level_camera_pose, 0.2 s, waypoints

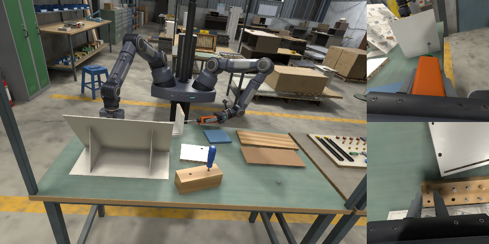R -299 616 925, 0 100 0, 100 0 3, 22. L 215 634 1166, -93 27 -26, -16 34 93, 42. Base. Camera 682, 5 49 87, 99 -11 0
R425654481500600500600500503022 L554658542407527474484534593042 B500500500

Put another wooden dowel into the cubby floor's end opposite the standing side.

R425657481500600500600500503022 L554658542407527474484534593032
